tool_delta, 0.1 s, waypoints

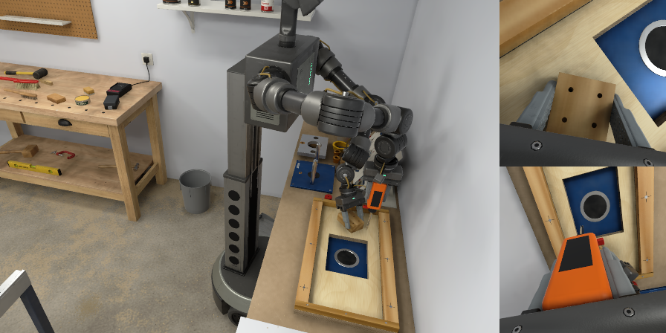R 434 756 945, 1 100 3, -97 0 25, 42. L 447 1014 1094, 24 87 -44, -88 0 -47, 60. Base. Camera 1064, 1 56 83, 100 -2 0

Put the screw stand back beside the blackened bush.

R501500499499501500490 L510500483499501500490 B501500500
